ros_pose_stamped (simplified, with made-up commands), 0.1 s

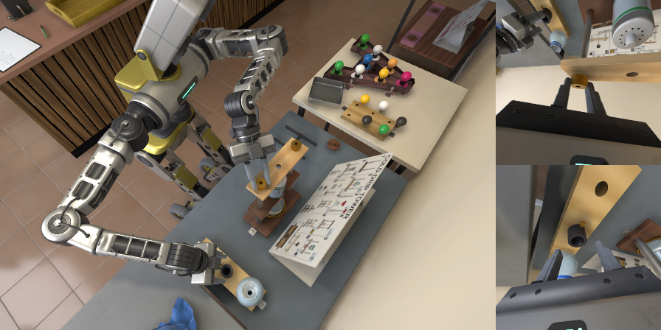R 435 -414 827, 38 18 -91, -42 91 0, 63. L 466 -199 1083, 51 -49 -71, 69 72 0, 28. Base. Camera 586 -487 1729, -23 43 -87, 90 44 -2
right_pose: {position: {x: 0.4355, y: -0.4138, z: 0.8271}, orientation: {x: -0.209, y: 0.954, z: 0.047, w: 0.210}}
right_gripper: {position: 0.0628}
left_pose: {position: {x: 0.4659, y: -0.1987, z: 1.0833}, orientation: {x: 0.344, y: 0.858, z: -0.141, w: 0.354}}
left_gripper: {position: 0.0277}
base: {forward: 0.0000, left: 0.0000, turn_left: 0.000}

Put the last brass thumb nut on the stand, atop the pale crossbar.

right_pose: {position: {x: 0.4358, y: -0.4139, z: 0.8269}, orientation: {x: -0.209, y: 0.954, z: 0.047, w: 0.210}}
left_pose: {position: {x: 0.4669, y: -0.1989, z: 1.0830}, orientation: {x: 0.345, y: 0.858, z: -0.140, w: 0.355}}
left_gripper: {position: 0.0186}
